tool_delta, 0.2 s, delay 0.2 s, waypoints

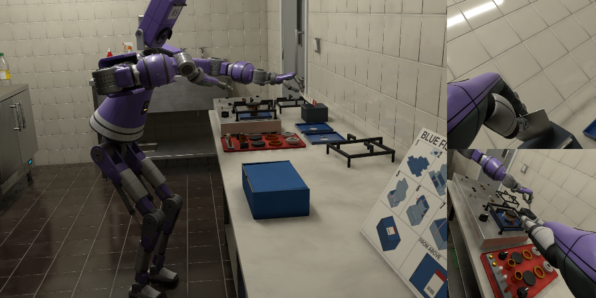R -69 357 1911, 9 97 20, 70 -21 68, 29, tips 55 104 74, 27 143 97, 5 153 102, -18 144 97. L 369 406 2382, 67 72 -19, -69 70 19, 0, tips 15 -41 123, 21 -51 125, 5 -53 124, -12 -47 121. Base. Camera 1420, -1 28 96, 100 4 0

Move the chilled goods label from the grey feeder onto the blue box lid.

R500500500500500500501t500500500i500499501m500499500 L506444441502500501500t501490496i499510496m500505497r500500500 B500500500
